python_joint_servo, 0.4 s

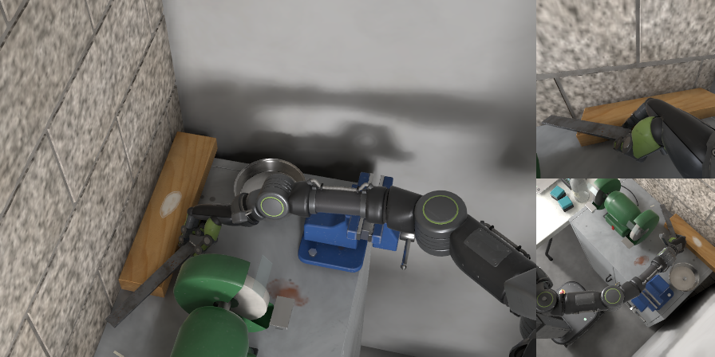R joints 84 45 89 47 -70 -31 37, 727 -264 951, 33 62 -71, 86 -51 -4, 10, tips 17 32 114, 18 67 113, 6 51 61, -12 47 55, -26 45 51. Torso joints 763. Camera 305 592 2421, 17 -57 -80, -97 -24 -3
arm.servo_j([1.466, 0.788, 1.548, 0.817, -1.228, -0.542, 0.648])
arm.gripper.move(0.010)
arm.move_thumb(0.017, 0.032, 0.114)
arm.move_index(0.018, 0.067, 0.113)
arm.move_middle(0.006, 0.051, 0.061)
arm.move_ring(-0.012, 0.047, 0.055)
arm.move_little(-0.026, 0.045, 0.051)
torso.move(0.763)

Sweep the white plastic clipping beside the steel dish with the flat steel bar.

arm.servo_j([1.449, 0.745, 1.586, 0.771, -1.172, -0.572, 0.548])
arm.gripper.move(0.000)
arm.move_thumb(0.023, 0.064, 0.098)
arm.move_index(0.023, 0.039, 0.104)
